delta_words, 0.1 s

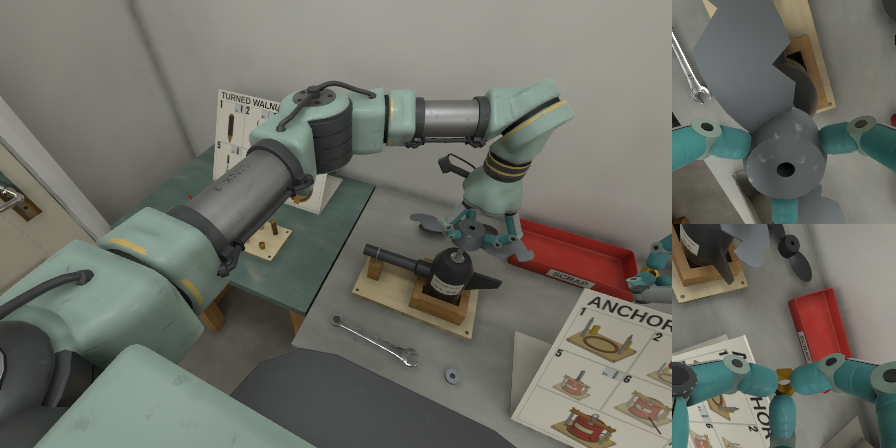R 426 354 224, 2 78 62, 93 -24 27, 12, tips 0 -13 132, 12 7 133, -12 6 132. L 254 440 369, 0 100 0, 24 0 97, 47, tips 0 33 137, 27 -16 133, -25 -14 132. Base. Head 25 48. Camera 697, 0 75 67, 100 0 0

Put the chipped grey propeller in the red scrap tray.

R right 0 close 11t500504497i494498496m505498497 L left 6 up 40 near 3 ccw 4 tipright 3 close 15t500490496i486508493m512507493 B500500500 E500500
